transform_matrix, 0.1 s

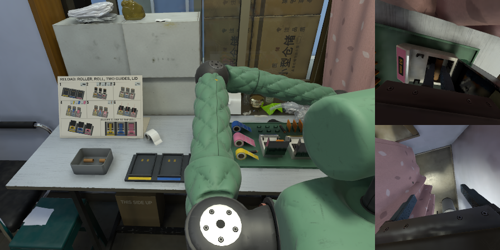R 755 -520 276, 0 0 -100, 0 -100 0, 110. L 646 -236 39, -7 0 -100, -100 -1 7, 15. Base. Camera -219 263 726, 83 8 -56, 6 -100 -4
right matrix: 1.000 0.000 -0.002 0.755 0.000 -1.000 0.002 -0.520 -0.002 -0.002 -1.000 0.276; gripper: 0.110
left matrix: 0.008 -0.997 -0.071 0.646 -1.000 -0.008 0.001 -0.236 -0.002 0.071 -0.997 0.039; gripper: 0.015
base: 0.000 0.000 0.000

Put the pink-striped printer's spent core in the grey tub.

right matrix: 1.000 0.000 -0.002 0.755 0.000 -1.000 0.002 -0.520 -0.002 -0.002 -1.000 0.277
left matrix: 0.007 -0.997 -0.071 0.647 -1.000 -0.007 0.001 -0.234 -0.001 0.071 -0.998 0.068; gripper: 0.010
